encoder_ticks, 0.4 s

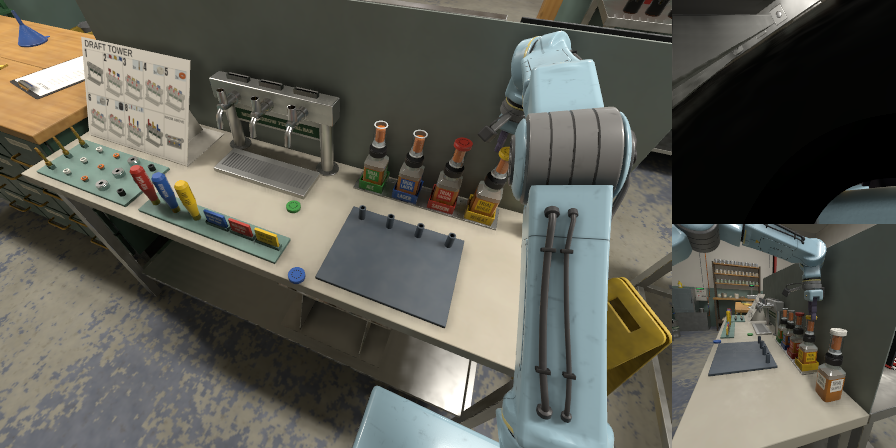R joints -22 47 -24 58 -9 87 -6, 707 119 1032, 10 -3 -99, -29 -96 0, 39. Torso joints 489. Base. Camera 10 216 1472, 59 26 -77, 41 -91 0
1799,2584,1775,2703,1940,3036,1975,39,489,0,0,2048

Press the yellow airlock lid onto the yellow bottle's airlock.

1800,2590,1778,2716,1951,3012,1982,24,489,0,0,2048
